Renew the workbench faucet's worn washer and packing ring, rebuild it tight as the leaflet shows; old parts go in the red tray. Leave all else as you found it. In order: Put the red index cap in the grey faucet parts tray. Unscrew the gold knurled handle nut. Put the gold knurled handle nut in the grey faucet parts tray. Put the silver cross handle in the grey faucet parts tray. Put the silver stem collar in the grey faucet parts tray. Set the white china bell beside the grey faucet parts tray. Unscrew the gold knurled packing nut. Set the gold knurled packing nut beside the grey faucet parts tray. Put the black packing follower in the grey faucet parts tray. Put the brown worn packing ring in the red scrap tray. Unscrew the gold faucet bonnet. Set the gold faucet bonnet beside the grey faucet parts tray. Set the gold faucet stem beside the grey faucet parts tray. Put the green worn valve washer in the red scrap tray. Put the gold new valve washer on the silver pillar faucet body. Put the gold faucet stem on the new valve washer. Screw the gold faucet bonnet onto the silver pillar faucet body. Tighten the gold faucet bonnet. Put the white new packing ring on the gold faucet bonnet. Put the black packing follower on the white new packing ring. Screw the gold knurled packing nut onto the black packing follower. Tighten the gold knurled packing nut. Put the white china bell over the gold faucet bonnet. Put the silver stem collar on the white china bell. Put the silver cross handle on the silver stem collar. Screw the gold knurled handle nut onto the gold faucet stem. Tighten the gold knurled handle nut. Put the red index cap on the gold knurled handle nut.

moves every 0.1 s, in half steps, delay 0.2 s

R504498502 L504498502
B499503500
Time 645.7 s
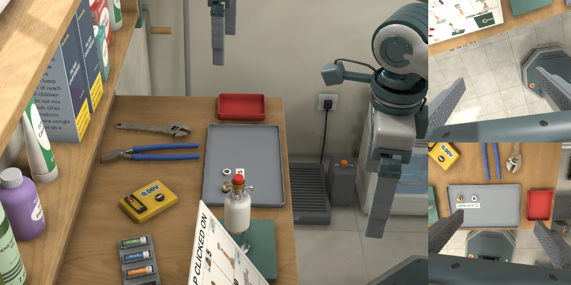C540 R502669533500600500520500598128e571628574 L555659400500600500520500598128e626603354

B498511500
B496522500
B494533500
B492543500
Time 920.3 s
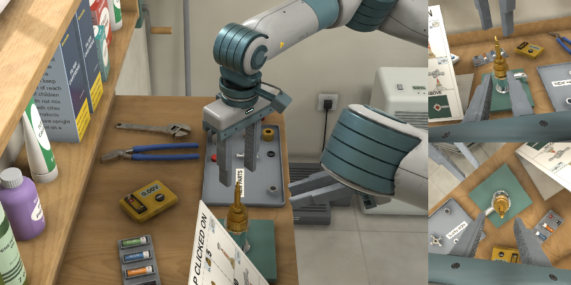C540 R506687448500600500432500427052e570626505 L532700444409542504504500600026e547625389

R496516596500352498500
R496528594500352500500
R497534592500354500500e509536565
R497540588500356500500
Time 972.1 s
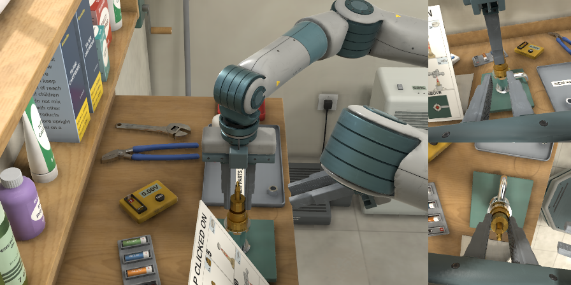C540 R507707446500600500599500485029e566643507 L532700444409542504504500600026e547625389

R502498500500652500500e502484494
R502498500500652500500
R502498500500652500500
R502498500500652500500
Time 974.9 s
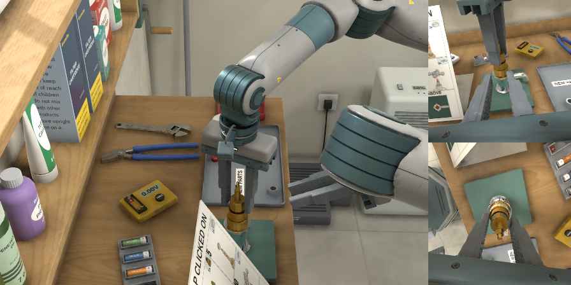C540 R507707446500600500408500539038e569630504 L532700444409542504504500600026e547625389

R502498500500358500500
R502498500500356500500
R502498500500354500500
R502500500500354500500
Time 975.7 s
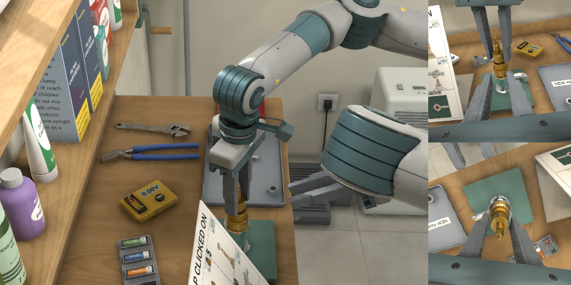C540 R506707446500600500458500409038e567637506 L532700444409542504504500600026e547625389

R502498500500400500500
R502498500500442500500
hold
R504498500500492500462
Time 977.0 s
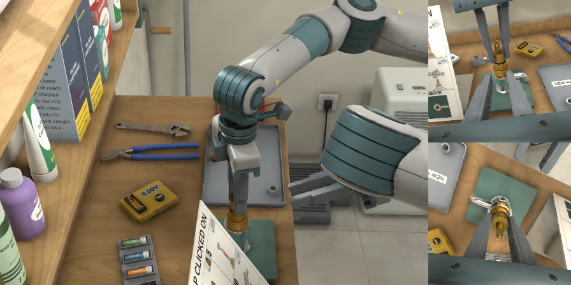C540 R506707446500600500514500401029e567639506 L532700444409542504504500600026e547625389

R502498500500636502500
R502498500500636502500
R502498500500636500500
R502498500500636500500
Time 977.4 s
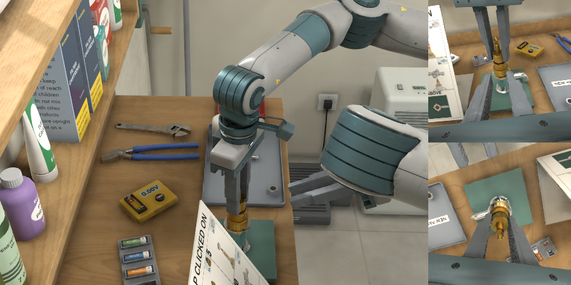C540 R506707446500600500445500416029e567636506 L532700444409542504504500600026e547625389

R502498500500632500500
R502498500500610500500
R502498500502584500500
R502498500502564500500
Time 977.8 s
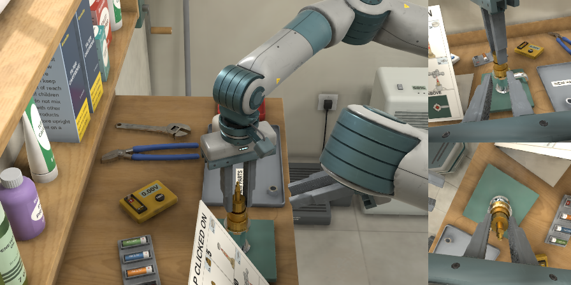C540 R507707446500600500403500476029e568634505 L532700444409542504504500600026e547625389

R502498500502554500500
R502498500500550500500
R502498500500548500500
R502498500500548500500
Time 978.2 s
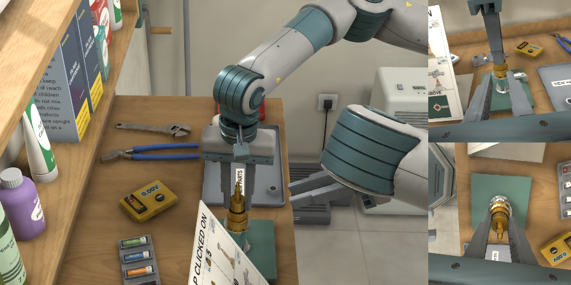C540 R507707446500600500401500517029e568632504 L532700444409542504504500600026e547625389

R502498500500546500500
R502498500500536500500
hold
hold
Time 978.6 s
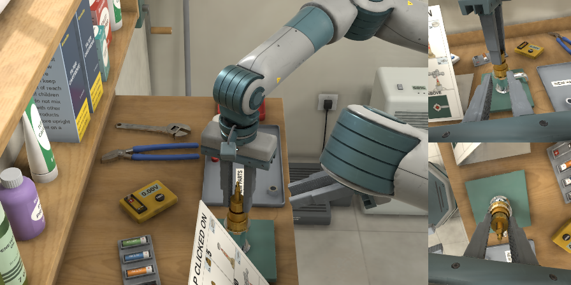C540 R507707446500600500409500541030e568631504 L532700444409542504504500600026e547625389

hold
hold
hold
R502498500500502500510
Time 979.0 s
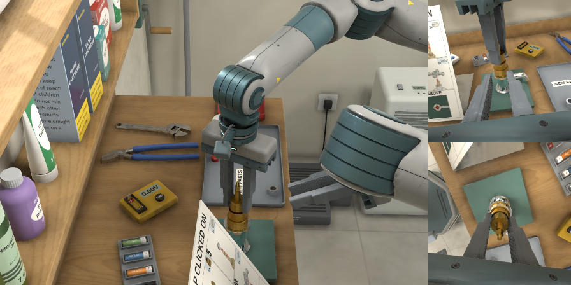C540 R507707446500600500413500549029e569630504 L532700444409542504504500600026e547625389

hold
hold
hold
R502484500500484500500
R502460500500458502500
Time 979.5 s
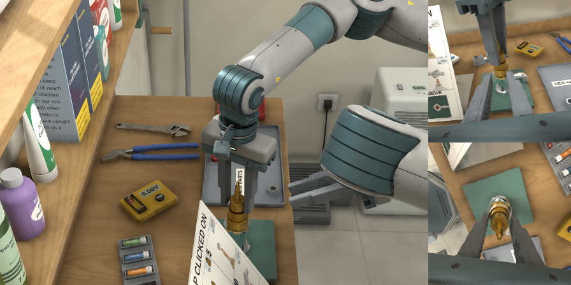C540 R506707446500600500413500549039e569630504 L532700444409542504504500600026e547625389

R502428500500424502500
R504402500500392500500
R503396508500370500500
R502410522500358500500
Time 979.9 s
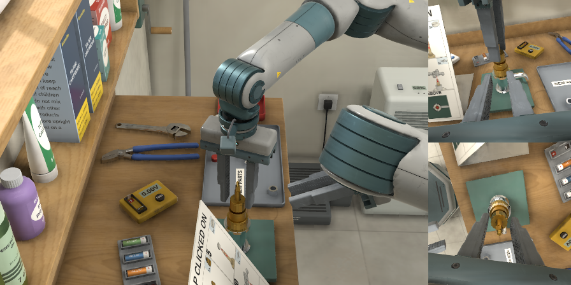C540 R506703446500600500405500533039e569629504 L532700444409542504504500600026e547625389

R500436546500354500500
R498462572500354500500
R495486592500354500500
R496502604500356500500
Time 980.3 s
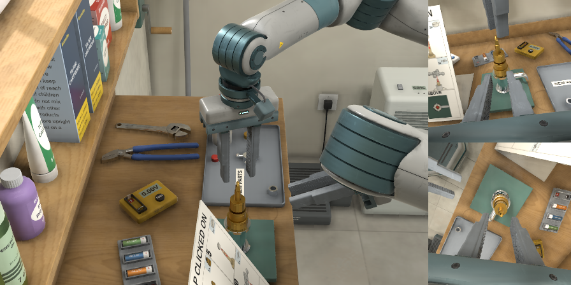C540 R506688449500600500408500461039e571625505 L532700444409542504504500600026e547625389

R496512606500356500525e510526573
R496520606500356500500
R496522604500356500500
R496528602500358500500
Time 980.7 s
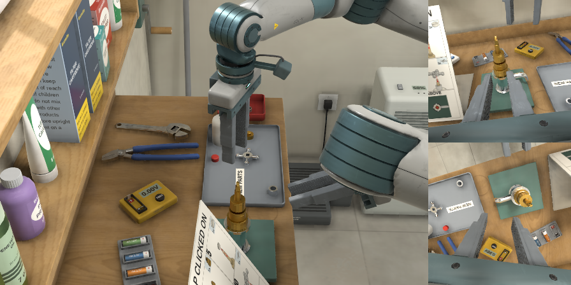C540 R505687464500600500464500407060e572628517 L532700444409542504504500600026e547625389

R496530600500362500500
R496530598500362500500
R496530598500364500500
R496532598500364500500
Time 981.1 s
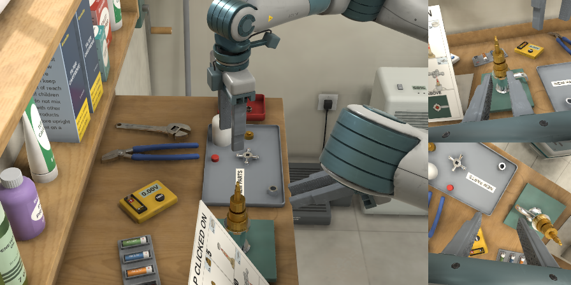C540 R504691481500600500540500408064e574633528 L532700444409542504504500600026e547625389

R496534596500364500500
R494534594500364500500
R497534592500366500500
R497536592500368502500
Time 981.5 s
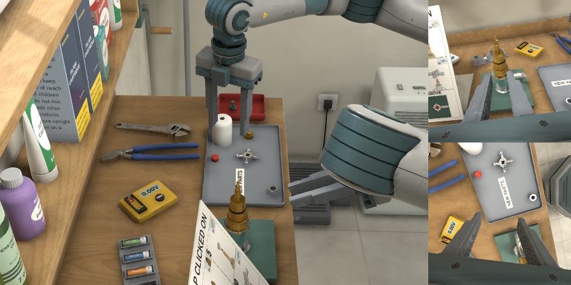C540 R503697496500600500592500460064e577639538 L532700445409542504504500600026e547625389

R497536590500368502500
R497538590502368500500
R495538588502368500500
R495540588502370500500
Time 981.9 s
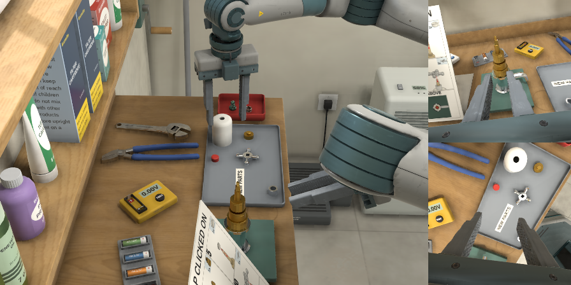C540 R502703511500600499595500532064e580645545 L532700445409542504504500600026e547625389

R495542590500378500500
R496546594500390500500
R497546586500420500500
R498544572
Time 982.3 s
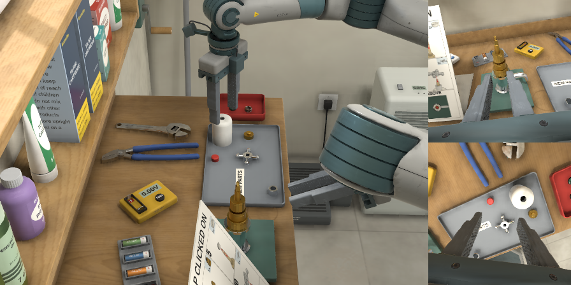C540 R501709526500600500551500586064e583650550 L532700445409542504504500600026e547625389

R500532546502478502500
hold
hold
hold
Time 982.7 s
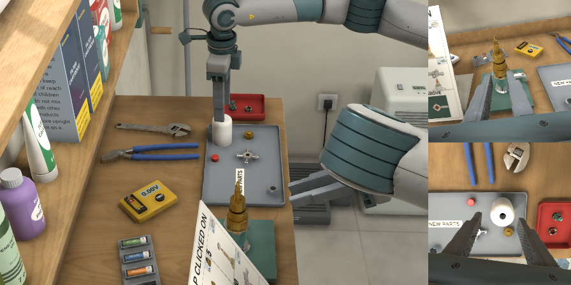C540 R500717538500600499519501598064e584654553 L532700445409542504504500600026e547625389

hold
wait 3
R500496494
hold
hold
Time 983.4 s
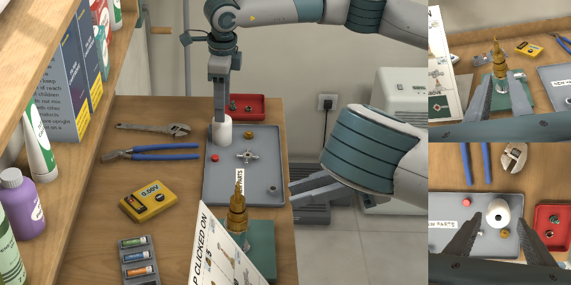C540 R500718539500600500517500599064e585654554 L532700445409542504504500600026e547625389

hold
hold
R502518498
R502538496
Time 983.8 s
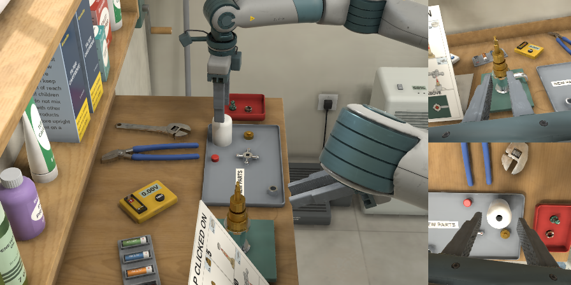C540 R500718539500600500517500598064e585654554 L532700445409542504504500600026e547625389

R502556496e493524493
R502560496e496528496
R502546496
R502526498
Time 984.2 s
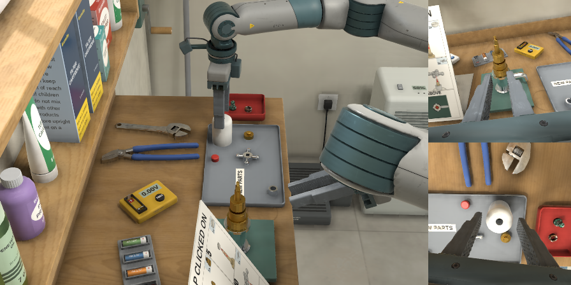C540 R500724539500600500517500598064e584657554 L532700445409542504504500600026e547625389

R502510498
hold
hold
R502498498500500500493
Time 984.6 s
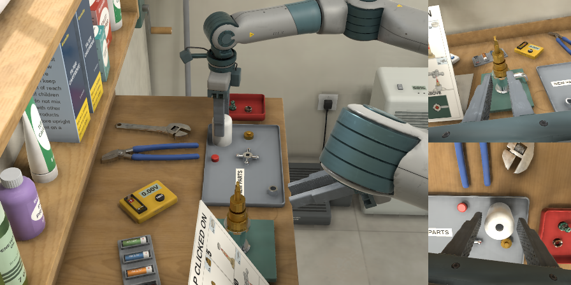C540 R500729539500600500517500598064e584659554 L532700445409542504504500600026e547625389

hold
R502498498500500500493
hold
R502498496500500500493
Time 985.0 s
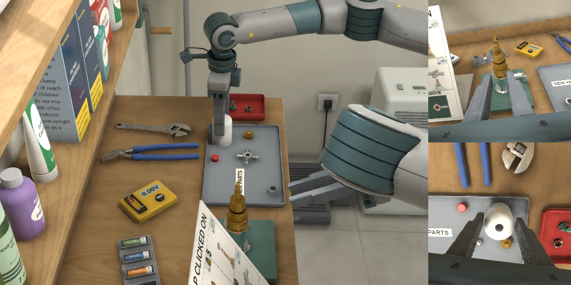C540 R500729539500600500517500598051e584659554 L532700445409542504504500600026e547625389

hold
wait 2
R502472496
R503444492
R504410474
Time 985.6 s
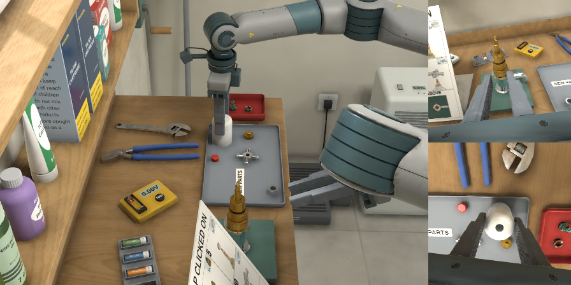C540 R500729539500600500517500598051e584659554 L532700445409542504504500600026e547625389

R508392452
R508386426500498500500
R510390406500496498500
R511398391
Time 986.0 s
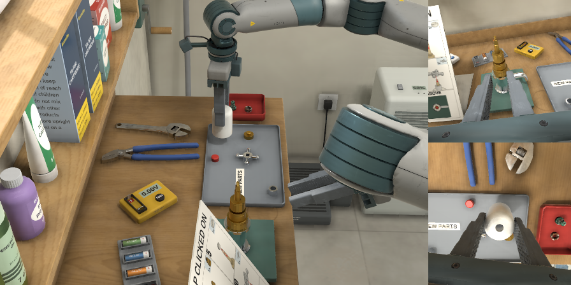C540 R500718536499600500517500598051e584654553 L532700445409542504504500600026e547625389

R509406382500496500500
R510412376500496500500
R512418373500496500500
R513422369500496500500
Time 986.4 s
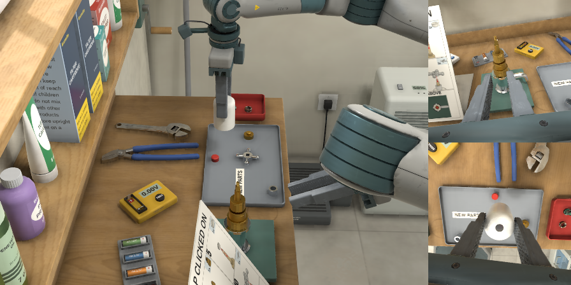C540 R501702520500600500516500599051e582645548 L532700445409542504504500600026e547625389

R513428367500496500500
R513432367500496500500
R513438365500496500500
R513440363500496500500
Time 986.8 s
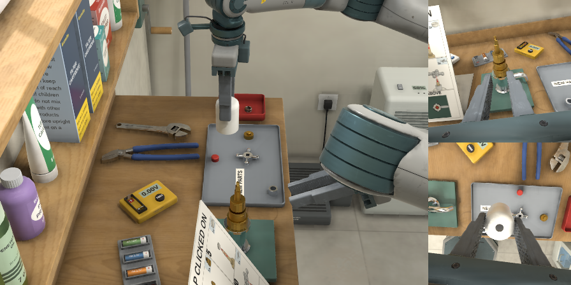C540 R503690500500600500513500599051e578638538 L532700445409542504504500600026e547625389

R513446361500494500500
R513450359e476464396
R512458356500496500500
R511470358500496500500
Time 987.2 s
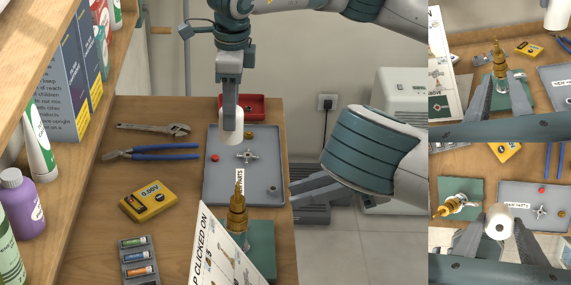C540 R504680479500600500511500599051e573632524 L532700445409542504504500600026e547625389

R513484365500496500500
R511508391498496500500
R508530420498496502500
R506552454498496502500
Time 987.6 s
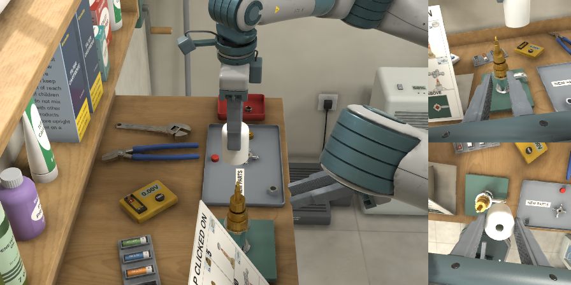C540 R505675456500600501509499600051e570628507 L532700444409542504504500600026e547625389

R504564480500496500500
R505572492500496500500
R504574498500496500500
R504568500
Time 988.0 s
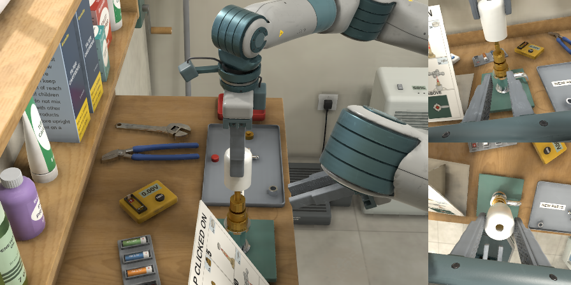C540 R506682446500600500506500600051e568631502 L532700444409542504504500600026e547625389

R502558500
R504538500
R504520500
hold
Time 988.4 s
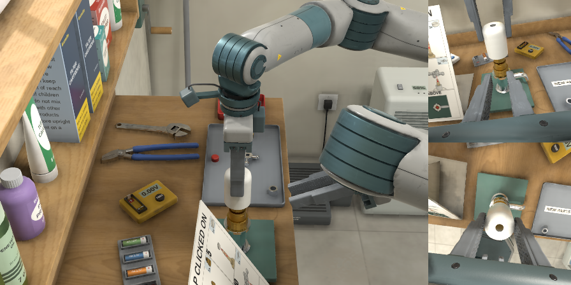C540 R506693446500600500505500600051e567638504 L532700444409542504504500600026e547625389

hold
R502498500
R502498500
hold
hold
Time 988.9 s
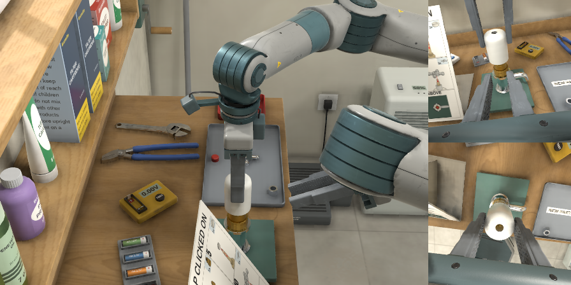C540 R506696446500600500505500600051e566639505 L532700444409542504504500600026e547625389

hold
R504498502
hold
hold
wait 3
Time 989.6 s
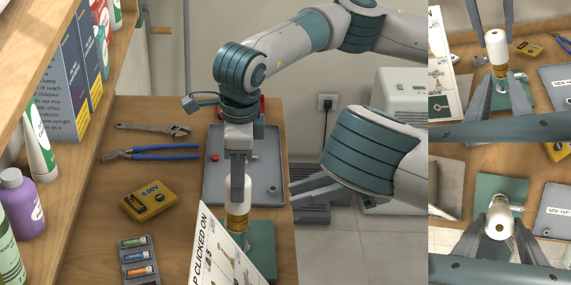C540 R506696446500600500505500600051e566639505 L532700444409542504504500600026e547625389

R502500500
R502502500
R502506500
R504510500
R504512500
R504512500
R502512500
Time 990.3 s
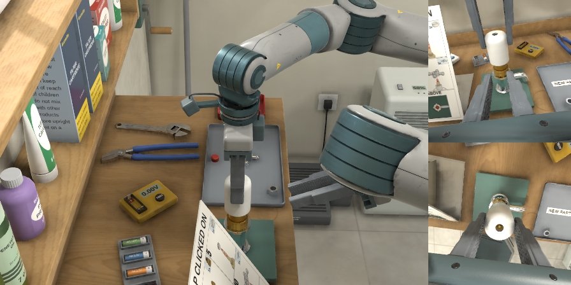C540 R506697446500600500505500600051e566640506 L532700444409542504504500600026e547625389

R502512500
R502512500
R502512500
R502512500
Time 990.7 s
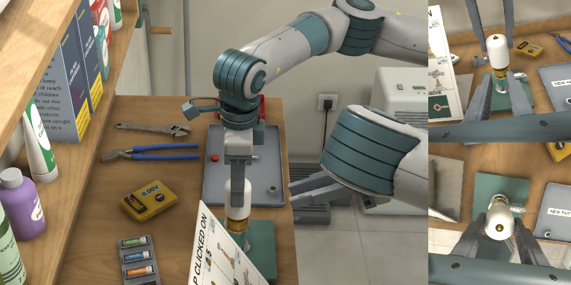C540 R506700446500600500505500600051e566641506 L532700444409542504504500600026e547625389

R504512500
R504512500
R504512500
R502512500
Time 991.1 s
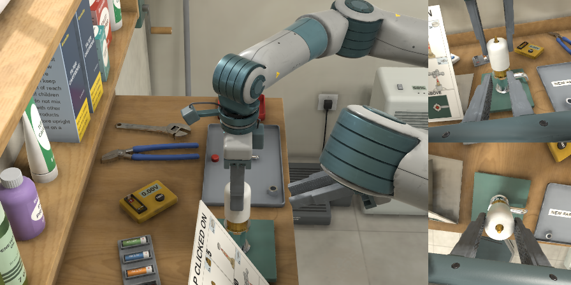C540 R506702446500600500505500600051e566643506 L532700444409542504504500600026e547625389

R502512500
R502512500
R502512500
R502512500
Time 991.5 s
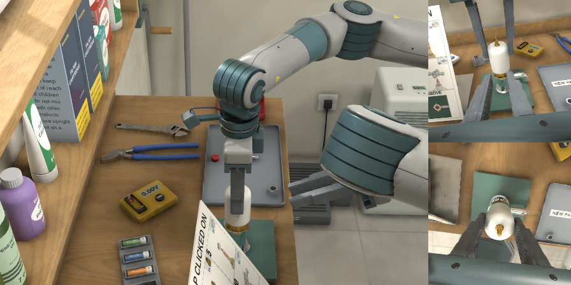C540 R506704446500600500505500600051e566644507 L532700444409542504504500600026e547625389

R502512500
R502512500
R504510500
hold
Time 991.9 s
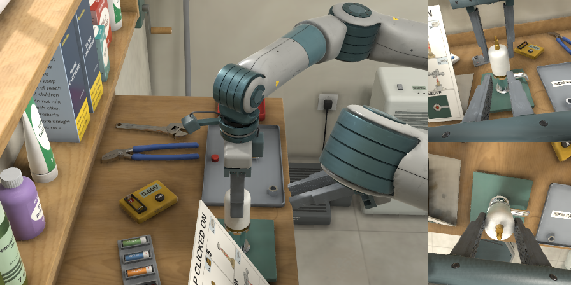C540 R506707446500600500505500600051e566645507 L532700444409542504504500600026e547625389

hold
hold
R502500500500500500514
hold
